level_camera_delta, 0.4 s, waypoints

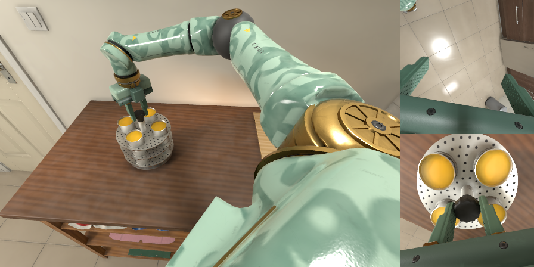R -205 404 485, 0 100 0, 73 0 69, 35. L -374 286 -63, -13 86 -50, -56 -48 -68, 110. Base. Head -53 46. Camera 614, 0 72 70, 100 0 0

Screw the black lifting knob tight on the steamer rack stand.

R500500501500604500498 L499500500502500500500 B500500501
